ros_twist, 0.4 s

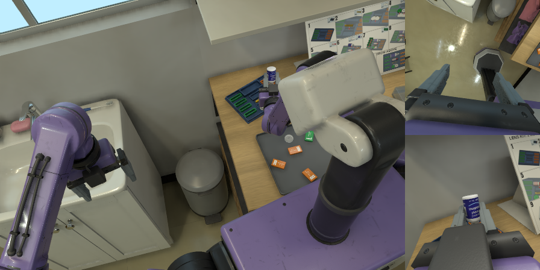R 661 -256 928, 89 -45 -3, -45 -89 0, 31. L 340 341 1205, 0 0 -100, 0 -100 0, 94. Base. Camera -71 197 1827, 56 -12 -82, -39 -91 -14

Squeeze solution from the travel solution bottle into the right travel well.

right_twist: {linear: {x: 0.000, y: 0.000, z: 0.000}, angular: {x: 0.00, y: 0.00, z: 0.00}}
right_gripper: {position: 0.001}
left_twist: {linear: {x: 0.000, y: 0.000, z: 0.000}, angular: {x: 0.00, y: 0.00, z: 0.00}}
left_gripper: {position: 0.094}
cmd_vel: {linear: {x: 0.000, y: 0.000}, angular: {z: 0.000}}
